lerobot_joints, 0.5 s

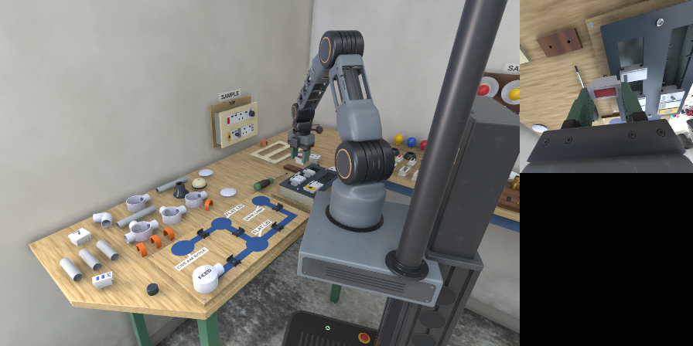R joints 59 31 110 0 38 -123, 285 -369 114, 0 -1 -100, -91 43 -1, 45. Torso joints 577. Base. Camera 100 751 626, 27 -84 -46, -95 -30 0
{"j1.pos": 58.5, "j2.pos": 30.8, "j3.pos": 110.4, "j4.pos": -0.3, "j5.pos": 38.3, "j6.pos": -123.1, "grip.pos": 48, "t1.pos": 577.1, "forward.pos": 0.0, "left.pos": 0.0, "turn_left.pos": 0.0}

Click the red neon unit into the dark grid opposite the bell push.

{"j1.pos": 48.2, "j2.pos": 19.9, "j3.pos": 130.1, "j4.pos": -0.5, "j5.pos": 29.8, "j6.pos": -115.0, "grip.pos": 34, "t1.pos": 577.0, "forward.pos": 0.0, "left.pos": 0.0, "turn_left.pos": 0.0}
